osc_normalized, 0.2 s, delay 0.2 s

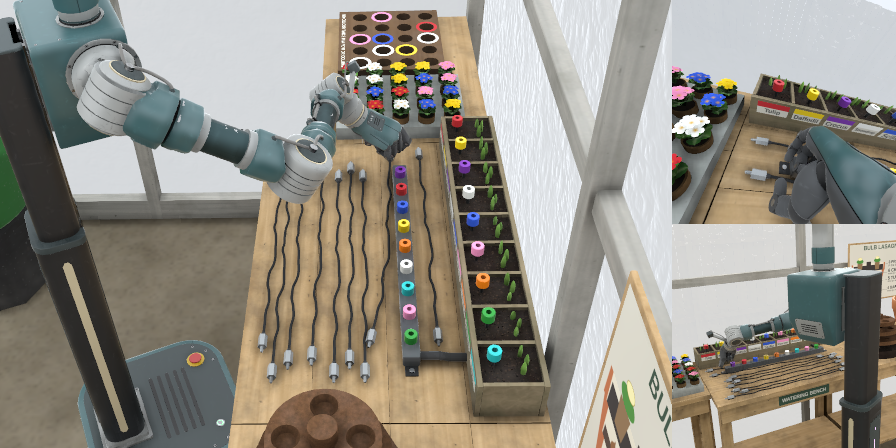R 645 5 53, 22 26 -94, 75 -66 -1, 14, tips 18 26 107, 17 67 108, 6 43 74, -10 40 66, -22 39 59. Base. Camera -40 -1353 1192, 28 69 -67, 92 -40 -3

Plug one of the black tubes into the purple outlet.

[0.041, 0.077, -0.113, 0.028, -0.026, -0.061, 0.71, 0.000, 0.000, 0.000, 0.000, 0.000, 0.000, 0.000, 0.000, 0.000, 0.000, 0.000, 0.000, 0.000, 0.000, 0.000, 0.000, 0.000, 0.000]
